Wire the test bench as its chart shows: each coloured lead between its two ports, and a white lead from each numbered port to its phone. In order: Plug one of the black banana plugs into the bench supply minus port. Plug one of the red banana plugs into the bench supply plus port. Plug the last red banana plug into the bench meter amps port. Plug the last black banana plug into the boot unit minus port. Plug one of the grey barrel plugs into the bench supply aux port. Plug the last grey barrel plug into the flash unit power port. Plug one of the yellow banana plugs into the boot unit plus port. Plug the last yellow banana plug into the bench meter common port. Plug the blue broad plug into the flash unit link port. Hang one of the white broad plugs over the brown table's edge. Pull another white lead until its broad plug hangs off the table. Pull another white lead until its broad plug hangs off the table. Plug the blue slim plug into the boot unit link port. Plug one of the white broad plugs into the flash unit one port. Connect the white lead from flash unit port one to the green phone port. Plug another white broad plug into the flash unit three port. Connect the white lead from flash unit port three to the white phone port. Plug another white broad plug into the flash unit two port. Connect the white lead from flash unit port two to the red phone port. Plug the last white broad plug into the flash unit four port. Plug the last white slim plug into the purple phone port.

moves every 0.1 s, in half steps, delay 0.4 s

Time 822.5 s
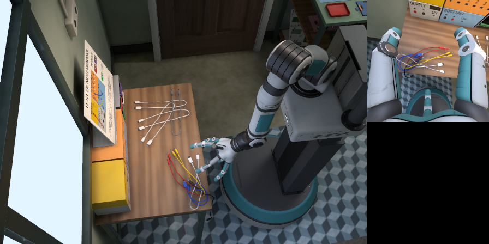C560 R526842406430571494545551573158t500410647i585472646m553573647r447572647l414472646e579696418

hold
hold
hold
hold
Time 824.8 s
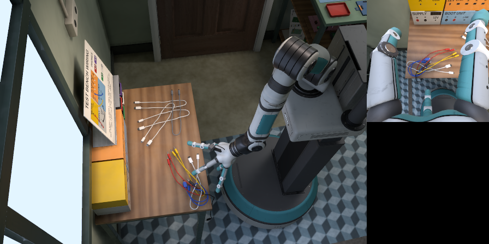C560 R524839400430571492551557564158t500410647i608465633m553573647r447572647l388464630e582694419

hold
hold
R504502502508490501500t500501500i500500498m499499500r501500499l501500500
R510508501520478502500t500505500i496501500m497496500r503497500l504501500
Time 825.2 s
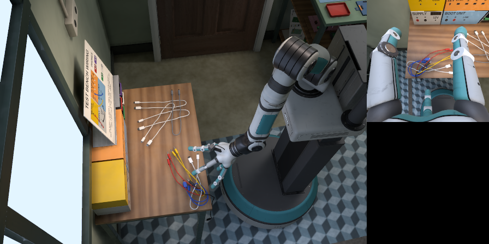C560 R524839400430571492551557564158t500410646i585472649m553573647r447572647l413472646e582694419

R518516500534462504500t500508500i492503500m495494500r505494500l508502500
R524522501547444508500t500510500i490503500m494492500r505492500l510503500
R528528501557432509500t500510500i490503500m494492500r506491500l510504500
R530530500563428510500t500508500i490503500m494491500r506491500l510504500
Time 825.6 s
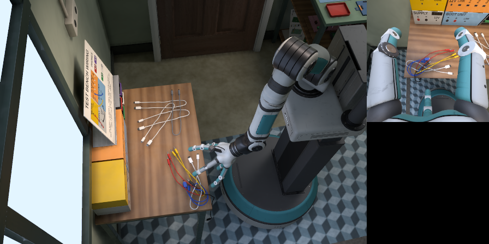C560 R525840400430571492545553572158t500412647i584472647m552571647r448571647l416472647e581695418

R532530500563424512500t500506500i490504500m494491500r506491500l510504500
R532532500563424512500t500505500i489504500m494491500r506491500l511503500
R532532500563424514500t500506500i489504500m493491500r506492500l511503500
R530532500563422516500t500507500i489503500m493491500r507492500l511503500
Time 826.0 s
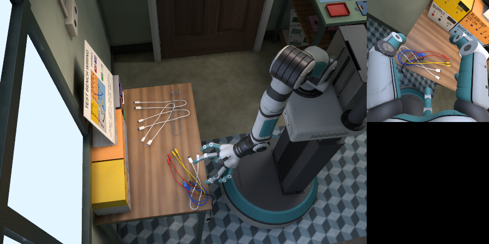C560 R530845400430570488507524597138t500423647i573476647m545562647r455562647l426476647e580699415

R532532500561422516500t500508500i489503500m493491500r507491500l511504500
R532532500560422518500t500508500i489504500m493491500r507491500l511504500
R532532500558422519500t500508500i489504500m493490500r506491500l511504500
R532534500558422521500t500509500i489504500m493490500r507491500l511504500
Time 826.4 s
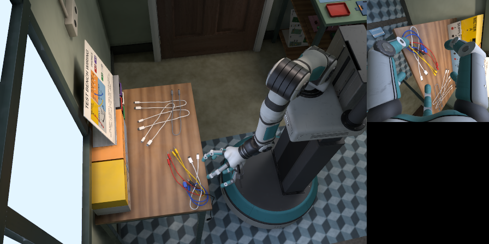C560 R537852399431570481452475584117t500430647i561480647m538552647r462552647l439480647e578705409

R532534500558420521500t500509500i488504500m493490500r507490500l512504500
R534534500556420523500t500509500i489503500m493491500r507490500l511503500
R534536500553420527500t500510500i495502500m497495500r503495500l505501500
R532538500553420529500t500511500i496501500m497496500r503495500l505501500
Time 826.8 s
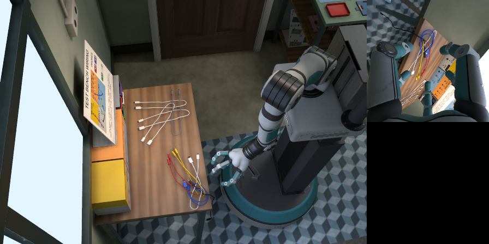C560 R544861399435571473424437516090t500441647i547485647m529540647r470541647l453485647e574716403

R530546500551422529500t500511500
R528556499547426528500t500503500i495502499m497496499r504495499l505502499
R520564499539436527500t500510497i484505495m491487495r510486495l515505495
R512568499530448522500t500503500i499500500m500500499r501500500l500501500
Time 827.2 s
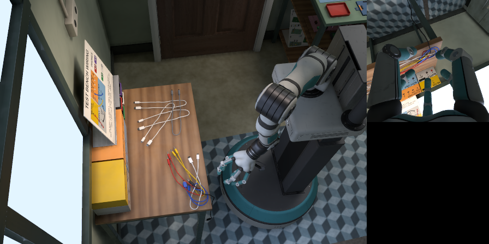C560 R551868398439571465444430455070t500452647i538488647m523532647r476533647l462488647e572724400

R506570499522462517500t500505499i497501499m498497499r502498499l503501499
R500570498516472514500t500499501i508497502m505507502r495507502l492498502
R498570498510480513500l495498501
R496570498507484511500
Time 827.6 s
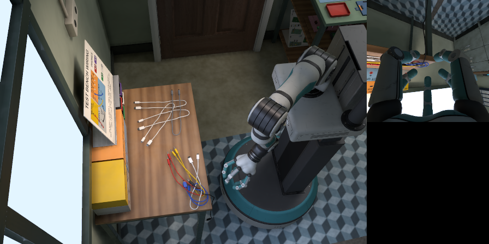C560 R556883397445572457497447415048t500463645i528491644m517524644r483523645l472491644e567743397

R494570499507484511500
R494568499506484513500
R496568500506486513500
R496570498506486513500
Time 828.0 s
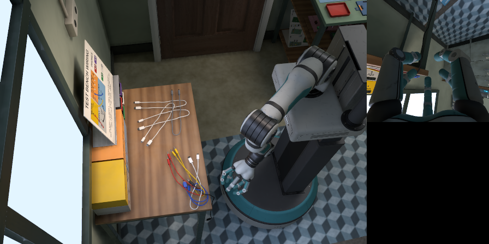C560 R556897396445570455515455412057t500463646i534489646m521529646r479529646l466489646e565756397

R496570498506486515500
R496568500504486515500
R496554501502488512500
R496538501503492508500
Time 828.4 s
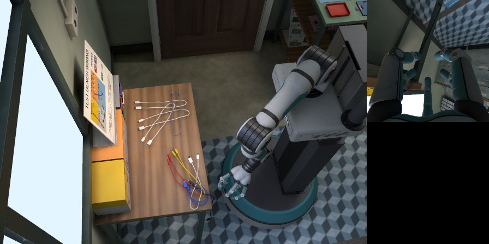C560 R554912395444567452530462412059t500462646i536488646m522530646r478530647l465489646e564773400

R500518500501496504500
R502504500
hold
hold
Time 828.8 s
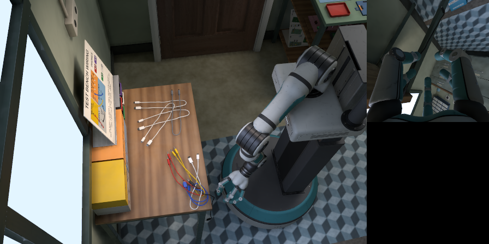C560 R552927394442563448542469415059t500462646i536488646m522530646r478530647l465488646e566791405

hold
hold
R500498500
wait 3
R502500502
R502506502e502510498
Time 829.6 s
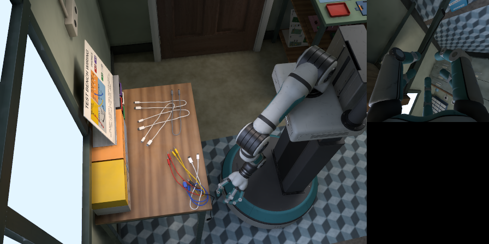C560 R552928394442563448543469415059t500462646i536488646m522530646r478530647l465488646e566792405

R502518502e500520498
R500528500e500530498
R500536500e500538498
R502544502e502546500
R502552502e504552502
R500546500e504548500
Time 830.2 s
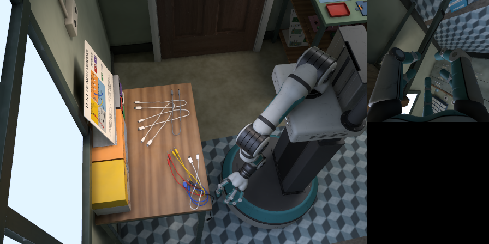C560 R553931394442563448543469415059t500462646i536488646m522530646r478530647l465488646e566796405

R502540502e502542498
R502538502e500540498
R502540502e500542498
R500544500e502544500
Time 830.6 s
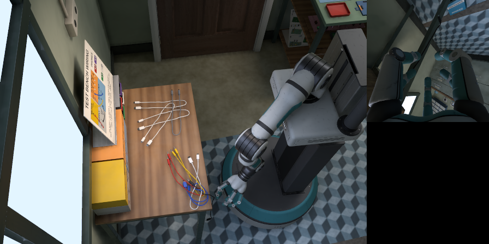C560 R552941394442562448543469415059t500462646i536488646m522530646r478530647l465488646e567806405

R500538500e502540498
R502536502e500538498
R502540502e500542498
R500542502e500544498
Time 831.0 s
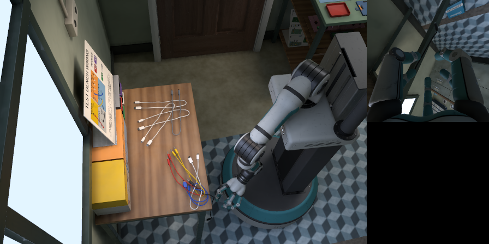C560 R553951394442563448543469415059t500462646i536488646m522530646r478530647l465488646e567816405

R500542500e500542498
R502542500e502544498
R502542500e502544498
R502542502e500544500
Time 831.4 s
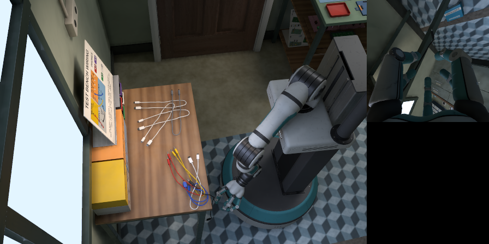C560 R552960394442563448543469415059t500462646i536488646m522530646r478530647l465488646e567825405

R500540502e500542500
R500538502e500540500
R500536500e500538498
R502538500e500540498
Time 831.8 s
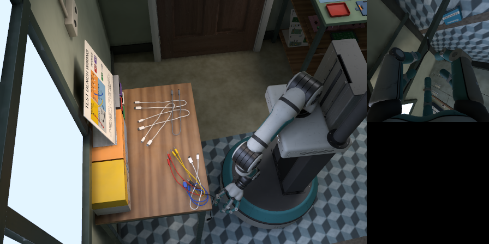C560 R553968394442563448543469415059t500462646i536488646m522530646r478530647l465488646e567832405

R502536500e500538498
R500526502e499530496
R500516502e499518496
hold
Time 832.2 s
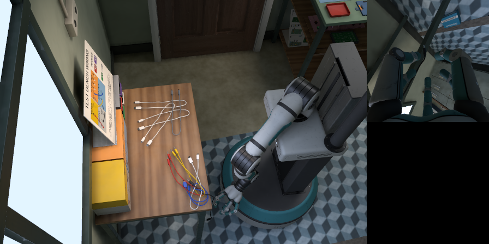C560 R552978394442562448543469415059t500462646i536488646m522530646r478530647l465488646e567843405

hold
hold
hold
hold
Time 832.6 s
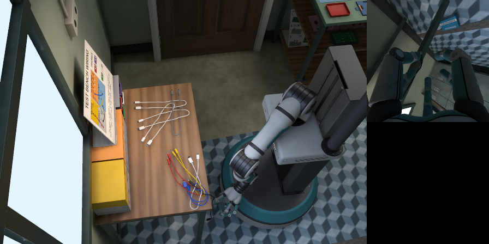C560 R552983394442563448543469415059t500462646i536488646m522530646r478530647l465488646e566848405

R498498504503494504500t500502500i498501500m499498500r502498500l502501500
R491498507507486509500t500506500i494502500m497495500r503496500l506502500
R484498514510476515500t500509500i491503500m495493500l509503500
R480498516511470522500t500504500i496502500m497497500r503496500l504501500
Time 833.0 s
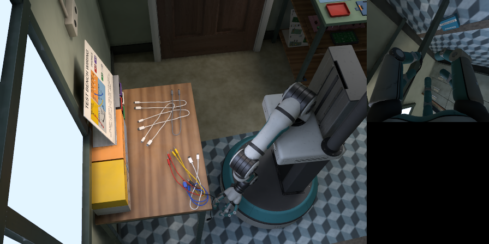C560 R553984394442563448543469415059t500462646i536488646m522530646r478530647l465488646e566848405

R477502505510474517500t500504500i496502500m497497500r503496500l504501500
R475506489507484511500t500503500i497501500m498497500r503496500l503501500
R474510479t500505498i492502497m496494497r504494497l507502497
R477512475500498502500t500501500i499500500m500500501r501499500l501500500
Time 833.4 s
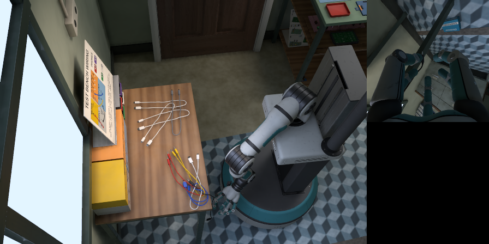C560 R549983396444560443559481421047t500470646i529490646m519525646r481527647l471491646e560849413

R477512473t500501499i498501499m499499499r501498499l502501499
R475510473t500507497i490503496m494492496r506491496l510503496
R475510471t500499501i501500501m500500501r500500501l499500501
R477510473t500501500i497501499m498497499r502497499l502501499
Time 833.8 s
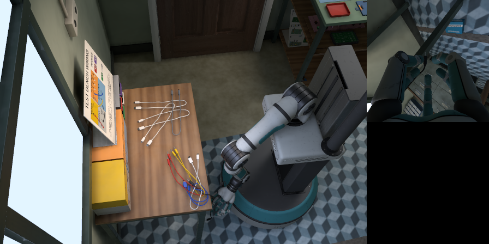C560 R544985393445559441565486425038t500473645i525492645m516522645r484522645l475492645e558850416

R481510477t500496503i506498503m503504503r496505503l494498503
R484508482t500498501
R491502491
Ri502499501
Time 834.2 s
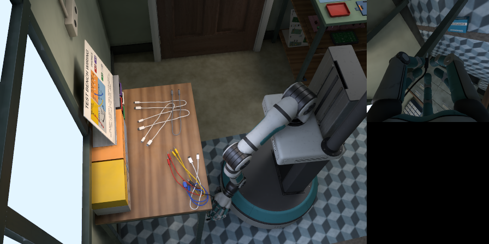C560 R539988387445559440565486426031t500476645i521493644m514519645r487518645l479493644e560851414

Rm501501500r500501500
hold
hold
hold
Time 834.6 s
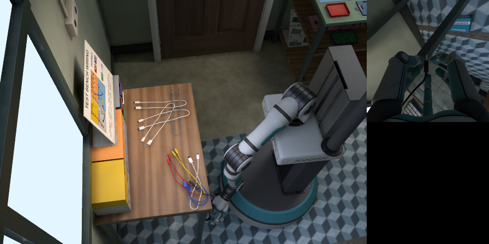C560 R536990383445559441565486426038t500473646i525492646m516522646r484522647l474492646e561852413

hold
hold
hold
hold
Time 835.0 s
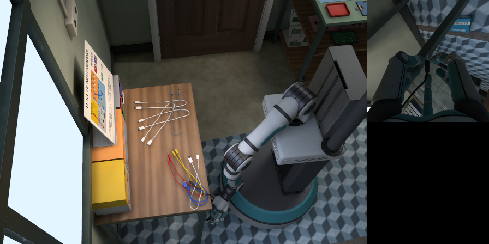C560 R536990383445559441565486426039t500473646i526491647m516522646r484522647l474492646e561852413

hold
Ri499500500
R501498504t500503500i496501500m498497500r502497500l503501500
R501496508t500505500i495502500m497496500r503496500l504501500
R501496508i495502500l504501500
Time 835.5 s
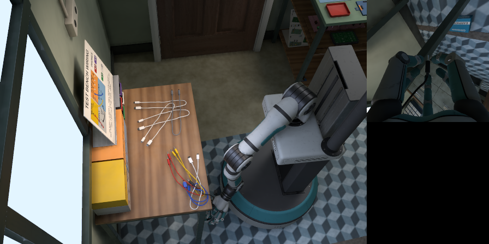C560 R536990383445559441565486426039t500473646i526491647m516522646r484522647l474492646e561852413

Rt500505500i495502500m497496500r503496500l505501500
Rt500505500i495502500m497496500r503496500l504502500
Ri495502500m497496500r503496500l505502500
Rt500505500i494502500m497496500r503496500l505502500
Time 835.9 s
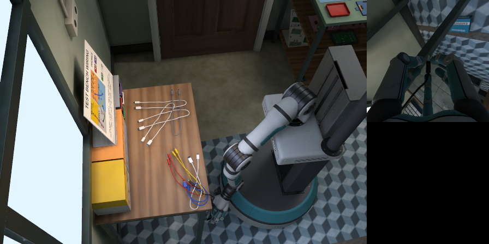C560 R536989384445559441565486426032t500477646i522493647m514519646r486519647l477492646e561852414

Rt500505500i494502500m497496500r503496500l505501500
Rt500505500i494502499m497496500r503496500l505502500
Rt500505500i494502499m497496500r503495500l505502500
Rt500505500i494502500m497496500r503495500l505502500
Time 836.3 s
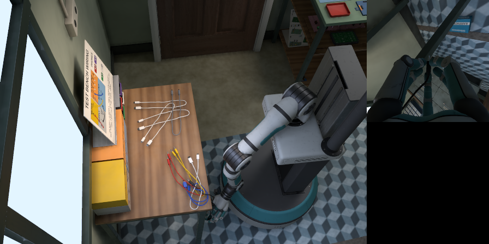C560 R536989384445559441565486426023t500481646i517495647m512516647r489516647l481494647e560852414

Rt500505500i495502500m497496500r504495500l506502500
Rt500500499i499500499m496495499r501499499l501500499
Rt500500499i500500498m496494499
Rt500502499i497501498m496495500r502497498l503501498
